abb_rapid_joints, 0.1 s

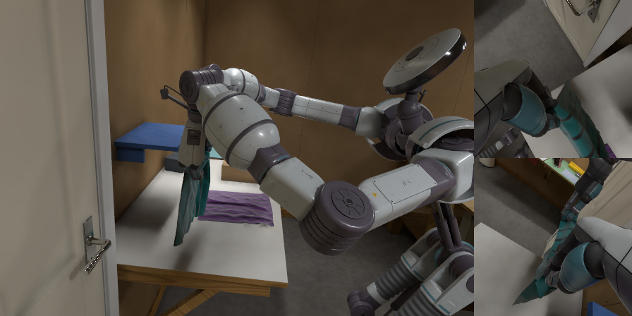R joints 119 30 -77 80 114 -75 -39, 778 -2 1175, 0 0 -100, 1 100 0, 0, tips 20 50 153, 30 60 154, 5 61 154. L joints 105 41 -53 88 84 -116 134, 781 211 1168, 0 -67 -75, 0 -75 67, 0, tips 20 -50 153, 31 -62 155, 5 -62 155. Torso joints 451. Base. Camera 620 1102 1509, 4 -95 -32, -100 -7 7
T_ROB_R: MoveAbsJ [119.1,30.5,-77.1,80.5,113.5,-75.4,-39.2], vmax, fine, tool0;
T_ROB_R: g_MoveTo 0.0;
T_ROB_R: Set_thumb [19.7,49.7,153.4];
T_ROB_R: Set_index [29.9,59.6,153.9];
T_ROB_R: Set_middle [5.4,61.0,154.4];
T_ROB_L: MoveAbsJ [105.3,41.1,-53.5,88.0,83.8,-115.8,133.5], vmax, fine, tool0;
T_ROB_L: g_MoveTo 0.0;
T_ROB_L: Set_thumb [20.0,-49.6,153.0];
T_ROB_L: Set_index [30.7,-61.6,154.6];
T_ROB_L: Set_middle [4.9,-61.9,155.1];
Set_torso [451.4];
Set_base [0.0,0.0,0.0];

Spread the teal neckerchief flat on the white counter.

T_ROB_R: g_MoveTo 0.6;
T_ROB_R: Set_thumb [25.1,80.3,139.7];
T_ROB_R: Set_index [28.9,42.1,145.0];
T_ROB_R: Set_middle [6.7,51.1,149.1];
T_ROB_L: Set_thumb [24.9,-78.5,140.7];
T_ROB_L: Set_index [28.1,-41.9,145.7];
T_ROB_L: Set_middle [6.8,-51.0,148.9];
Set_base [0.0,-0.1,0.0];
